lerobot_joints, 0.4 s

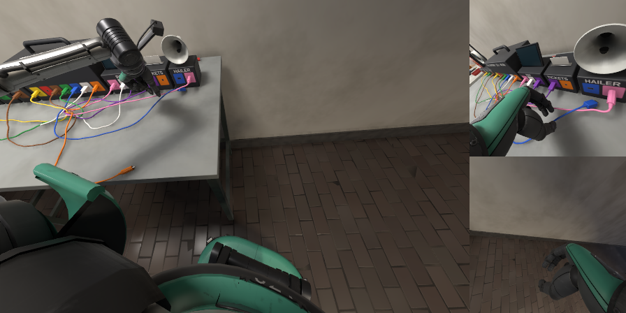R joints 149 84 -83 113 -90 110 -139, 394 -385 360, 1 1 -100, 96 -27 0, 24, tips 15 27 124, 24 66 125, 6 66 125, -10 40 66, -21 39 59. L joints 136 86 -127 112 51 -83 103, 510 487 67, 18 -2 -98, -33 -94 -4, 16, tips 15 -31 125, 24 -62 126, 6 -63 125, -10 -40 66, -21 -39 60. Torso joints 174. Base. Head 21 46. Camera 164 29 383, 48 25 -84, 35 -93 -8
{"right_j1.pos": 148.5, "right_j2.pos": 83.7, "right_j3.pos": -82.5, "right_j4.pos": 112.9, "right_j5.pos": -90.1, "right_j6.pos": 109.7, "right_j7.pos": -139.1, "right_grip.pos": 25, "right_thumb_x.pos": 15.2, "right_thumb_y.pos": 27.2, "right_thumb_z.pos": 124.3, "right_index_x.pos": 23.7, "right_index_y.pos": 65.5, "right_index_z.pos": 124.9, "right_middle_x.pos": 6.3, "right_middle_y.pos": 66.3, "right_middle_z.pos": 125.1, "right_ring_x.pos": -9.8, "right_ring_y.pos": 40.2, "right_ring_z.pos": 66.0, "right_little_x.pos": -21.3, "right_little_y.pos": 39.1, "right_little_z.pos": 59.4, "left_j1.pos": 136.2, "left_j2.pos": 85.8, "left_j3.pos": -126.9, "left_j4.pos": 111.8, "left_j5.pos": 50.8, "left_j6.pos": -82.8, "left_j7.pos": 103.1, "left_grip.pos": 17, "left_thumb_x.pos": 15.1, "left_thumb_y.pos": -31.4, "left_thumb_z.pos": 124.7, "left_index_x.pos": 23.7, "left_index_y.pos": -62.4, "left_index_z.pos": 125.7, "left_middle_x.pos": 6.3, "left_middle_y.pos": -62.7, "left_middle_z.pos": 125.2, "left_ring_x.pos": -9.6, "left_ring_y.pos": -40.3, "left_ring_z.pos": 66.4, "left_little_x.pos": -21.4, "left_little_y.pos": -38.9, "left_little_z.pos": 59.7, "t1.pos": 173.9, "forward.pos": 0.0, "left.pos": 0.0, "turn_left.pos": 0.0, "pan.pos": 21.2, "tilt.pos": 45.9}

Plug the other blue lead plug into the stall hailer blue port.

{"right_j1.pos": 148.6, "right_j2.pos": 83.7, "right_j3.pos": -82.5, "right_j4.pos": 113.0, "right_j5.pos": -90.1, "right_j6.pos": 109.8, "right_j7.pos": -139.1, "right_grip.pos": 25, "right_thumb_x.pos": 15.2, "right_thumb_y.pos": 26.8, "right_thumb_z.pos": 124.0, "right_index_x.pos": 23.8, "right_index_y.pos": 65.9, "right_index_z.pos": 124.7, "right_middle_x.pos": 6.3, "right_middle_y.pos": 67.0, "right_middle_z.pos": 124.8, "right_ring_x.pos": -9.8, "right_ring_y.pos": 39.9, "right_ring_z.pos": 65.6, "right_little_x.pos": -21.0, "right_little_y.pos": 39.1, "right_little_z.pos": 59.3, "left_j1.pos": 136.0, "left_j2.pos": 88.1, "left_j3.pos": -126.6, "left_j4.pos": 112.0, "left_j5.pos": 49.9, "left_j6.pos": -79.7, "left_j7.pos": 99.4, "left_grip.pos": 17, "left_thumb_x.pos": 15.3, "left_thumb_y.pos": -31.1, "left_thumb_z.pos": 124.8, "left_index_x.pos": 23.8, "left_index_y.pos": -62.7, "left_index_z.pos": 125.7, "left_middle_x.pos": 6.0, "left_middle_y.pos": -62.5, "left_middle_z.pos": 125.9, "left_ring_x.pos": -9.6, "left_ring_y.pos": -40.4, "left_ring_z.pos": 66.7, "left_little_x.pos": -21.5, "left_little_y.pos": -38.9, "left_little_z.pos": 59.9, "t1.pos": 173.9, "forward.pos": 0.1, "left.pos": 0.1, "turn_left.pos": 0.0, "pan.pos": 21.2, "tilt.pos": 45.9}
